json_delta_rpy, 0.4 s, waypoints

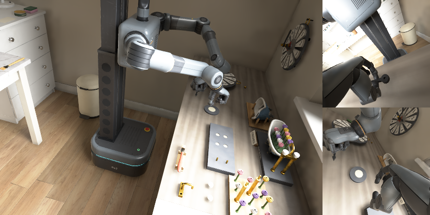R 543 -225 877, 0 -1 -100, 71 70 0, 11, tips 17 27 108, 26 65 109, 6 44 74, -13 40 67. L 446 -3 793, 1 0 -100, 95 30 0, 0, tips 17 -35 107, 25 -53 109, 6 -45 64, -13 -42 57. Base. Camera 391 -1237 1530, -10 79 -60, 96 23 15

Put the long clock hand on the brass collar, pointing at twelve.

{"right": {"position": {"x": -0.1, "y": 0.5, "z": 0.0}, "rotation": {"roll": -0.1, "pitch": 0.0, "yaw": 0.0}, "grip": 0.12, "thumb": {"thumb_x": -0.2, "thumb_y": -0.6, "thumb_z": -0.1}, "index": {"index_x": 0.2, "index_y": -0.1, "index_z": 0.0}, "middle": {"middle_x": 0.0, "middle_y": 0.0, "middle_z": 0.1}, "ring": {"ring_x": 0.0, "ring_y": -0.2, "ring_z": -0.4}}, "left": {"position": {"x": 49.0, "y": 90.7, "z": 83.5}, "rotation": {"roll": -0.3, "pitch": 0.3, "yaw": 28.0}, "thumb": {"thumb_x": 1.0, "thumb_y": -3.6, "thumb_z": -1.3}, "index": {"index_x": 0.1, "index_y": 3.5, "index_z": -1.8}, "middle": {"middle_x": 0.0, "middle_y": -0.5, "middle_z": -0.2}, "ring": {"ring_x": 0.2, "ring_y": 0.5, "ring_z": 0.3}}, "base": {"forward": -0.1, "left": 0.0, "turn_left": 0.0}}
